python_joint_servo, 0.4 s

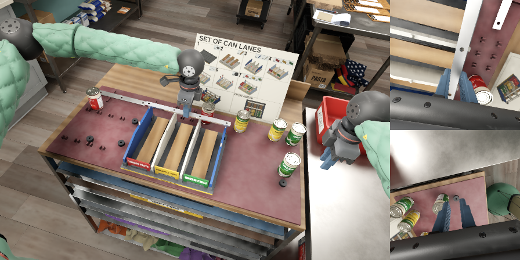R joints 122 64 -105 100 -75 100 -68, 738 -460 195, 0 0 -100, -97 -23 0, 20. L joints 113 28 -103 99 -70 85 -9, 764 15 122, 0 0 -100, 97 23 0, 19. Torso joints 527. Camera 190 -282 756, 60 27 -75, 48 -87 7
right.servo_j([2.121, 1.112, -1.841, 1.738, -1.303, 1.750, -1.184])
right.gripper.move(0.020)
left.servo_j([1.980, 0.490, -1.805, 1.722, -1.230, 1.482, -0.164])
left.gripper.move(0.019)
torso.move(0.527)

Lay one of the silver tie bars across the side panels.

left.servo_j([1.968, 0.490, -1.810, 1.727, -1.243, 1.470, -0.159])
left.gripper.move(0.000)
